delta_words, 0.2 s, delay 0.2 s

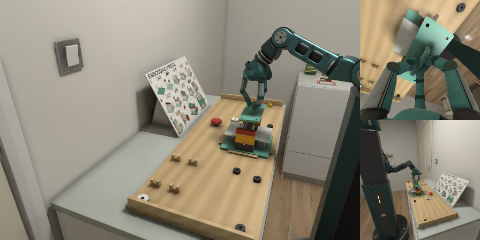R 270 340 885, 0 100 0, 91 0 -41, 17, tips 0 -13 154, 16 9 153, -16 9 152. Base. Camera 528, 0 42 91, 100 1 0

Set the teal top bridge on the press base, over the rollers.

R left 5 down 6 away 4 tipaway 0 close 15t500521489i488493494m511493494 B500500500
